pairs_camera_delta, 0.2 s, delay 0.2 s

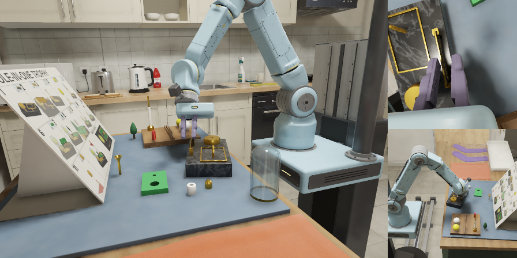R -22 14 662, -2 93 -37, -100 1 9, 16. Base. Camera 279, -4 -96 -27

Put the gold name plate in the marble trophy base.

position x=-105 y=+12 z=-18 rotation rx=-9.2 ry=+16.1 rz=+7.2 grip=+1 | base forward=+0 left=+0 turn_left=+0.0
